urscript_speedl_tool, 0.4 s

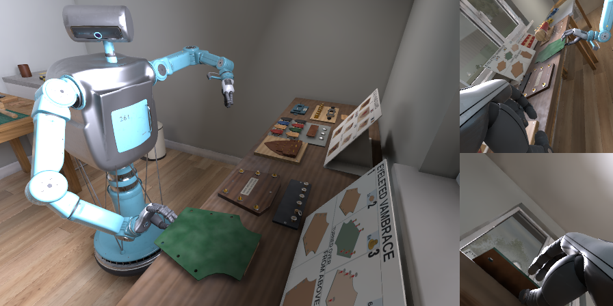R -168 552 550, 90 -1 -43, -1 -100 0, 25, tips 15 26 125, 21 65 126, 4 66 125. L -7 397 1160, 3 99 -14, -22 15 96, 13, tips 18 -27 106, 18 -67 108, 6 -44 74. Base. Camera 569, 1 49 87, 100 -1 0

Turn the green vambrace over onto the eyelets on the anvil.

speedl(in_tool([-0.001, -0.001, 0.016, 0.00, 0.00, -0.01]), a=5) # right
rq_move(207) # right
set_thumb([0.000, 0.005, 0.000]) # right
set_index([0.000, -0.001, 0.000]) # right
set_middle([0.000, 0.000, 0.000]) # right
speedl(in_tool([0.000, 0.000, 0.000, 0.00, 0.00, 0.00]), a=5) # left
rq_move(221) # left
set_thumb([0.000, 0.000, 0.000]) # left
set_index([0.000, 0.000, 0.000]) # left
set_middle([0.000, 0.000, 0.000]) # left
set_base([0.000, 0.000, 0.000])
